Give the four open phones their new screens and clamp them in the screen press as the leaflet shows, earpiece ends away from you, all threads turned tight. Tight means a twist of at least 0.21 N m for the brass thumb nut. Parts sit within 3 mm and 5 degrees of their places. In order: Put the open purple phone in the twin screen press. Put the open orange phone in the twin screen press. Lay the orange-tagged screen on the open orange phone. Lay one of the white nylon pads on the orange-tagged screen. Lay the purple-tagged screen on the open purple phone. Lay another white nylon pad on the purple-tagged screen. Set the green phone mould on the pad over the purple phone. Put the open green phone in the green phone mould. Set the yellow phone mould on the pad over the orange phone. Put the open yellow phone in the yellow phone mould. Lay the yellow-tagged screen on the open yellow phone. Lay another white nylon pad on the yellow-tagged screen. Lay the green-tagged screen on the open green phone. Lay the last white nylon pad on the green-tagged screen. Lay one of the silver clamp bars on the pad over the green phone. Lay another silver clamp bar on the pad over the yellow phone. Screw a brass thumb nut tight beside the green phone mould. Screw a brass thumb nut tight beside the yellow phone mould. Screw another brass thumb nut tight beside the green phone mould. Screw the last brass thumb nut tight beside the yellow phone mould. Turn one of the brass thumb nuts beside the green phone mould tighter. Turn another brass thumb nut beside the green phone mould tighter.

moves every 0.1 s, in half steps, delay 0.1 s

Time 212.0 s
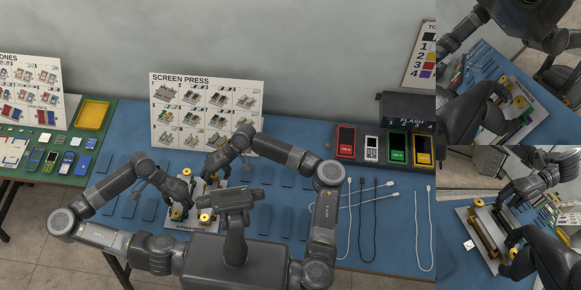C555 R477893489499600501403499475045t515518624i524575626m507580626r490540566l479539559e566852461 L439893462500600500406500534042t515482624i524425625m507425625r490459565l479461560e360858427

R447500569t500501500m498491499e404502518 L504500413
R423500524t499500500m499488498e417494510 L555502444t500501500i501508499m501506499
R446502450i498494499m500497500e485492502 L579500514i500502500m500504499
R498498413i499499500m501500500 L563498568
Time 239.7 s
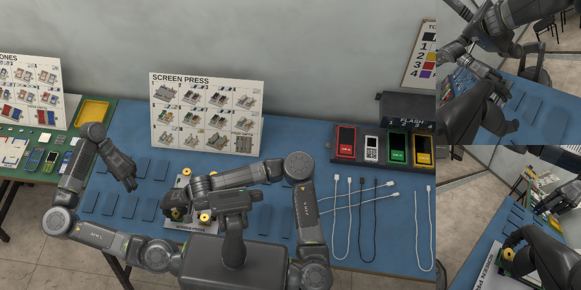C555 R440894454499600499404499527019t514529624i524560625m506567626r490542556l478541552e542835460 L396878477500600500423500564046t515484624i524423625m506423625r490460566l479461560e360850426

R508498509501540498500t500521492m499478490
R512498510t493513495i498489496m498480493
R514498509503510499500i498489496m498481493
Rt494509496m498480492
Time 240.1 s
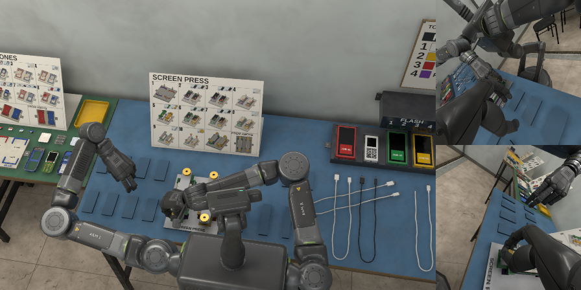C555 R438894453499600499412500548000t525548617i523555624m508565625r490543556l478542551e538836460 L395878477500600500423500564046t515484624i524423625m506423625r490460566l479461560e360850426

Rt494510496i498487495m499479491
R514500509501506498500m498478491
R512500508501514498500t494511495
R510500507501526498500i497486494
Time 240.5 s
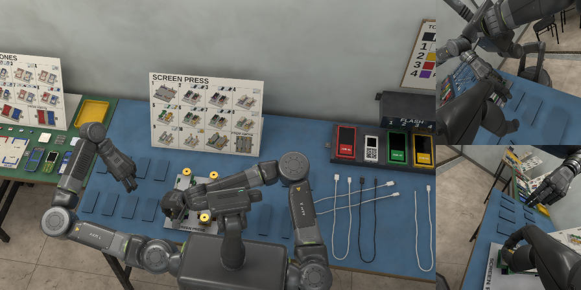C555 R438894453499600500413499549000t525549618i523556625m508565626r490543556l478542551e538836460 L396878477500600500423500564046t515484624i524423625m506423625r490460566l479461560e360850426

R508500509501532496500i497485494m498477490
R508500509501534496500
R512500510501524496500
Rt494513494
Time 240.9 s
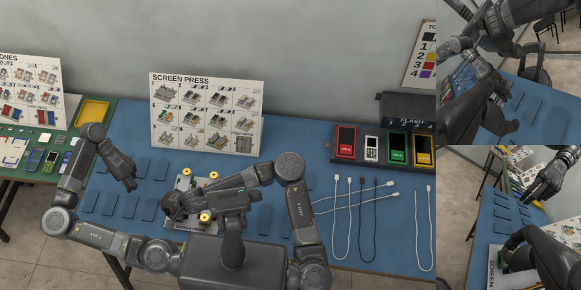C555 R438893453499600500422500563000t525548619i522555625m503563627r490543556l478542551e535834459 L396878477500600500423500564046t515484624i524423625m506423625r490460566l479461560e360850426

hold
hold
R513502506501504498500t496509496i499489495m503481491r500500501l500500501
Rt493493502i501502499m503492496r500499502
Rt490475505i501514501m503508498r500498505l501498504
